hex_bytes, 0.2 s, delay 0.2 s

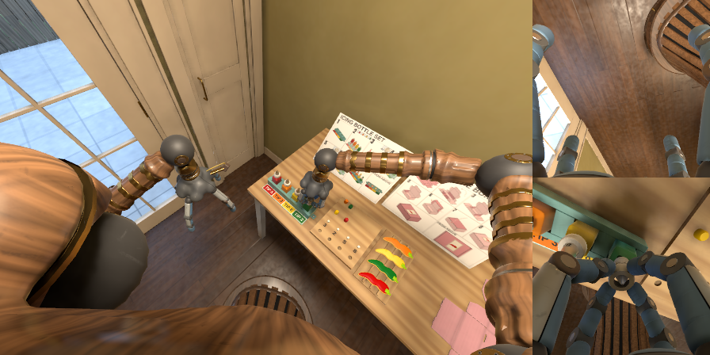R 205 808 424, 0 100 0, 43 0 -90, 28, tips 0 -24 178, 24 -1 178, 0 24 178, -24 0 178. L -230 667 341, 0 100 -1, 96 0 -29, 195, tips 0 110 179, 110 0 179, 0 -110 179, -110 0 179. Base. Camera 935, 0 83 56, 100 0 0

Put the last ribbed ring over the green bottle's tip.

7F7804842800800800EE6800800800800800800800800800800800800800800800800800800000800800800800800800800800800800800800800800800
